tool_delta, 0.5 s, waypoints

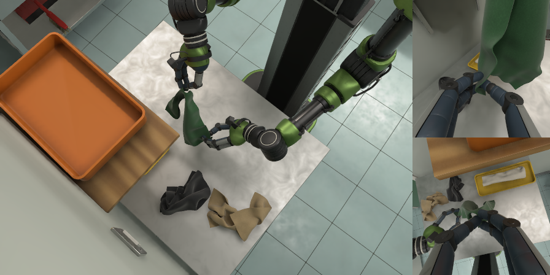R -65 953 445, -28 92 -27, -64 3 77, 0, tips 0 -8 145, 12 2 147, -12 3 146. L -2 1144 339, -89 46 -3, 12 29 95, 0, tips 0 4 146, 12 -4 147, -12 -4 147. Base. Camera 2141, 0 96 28, 100 0 0

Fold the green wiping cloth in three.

R503502518492514462501t500525485i500479488m500482489 L493476476502484517500t500473483i500521488m500521488 B500500500
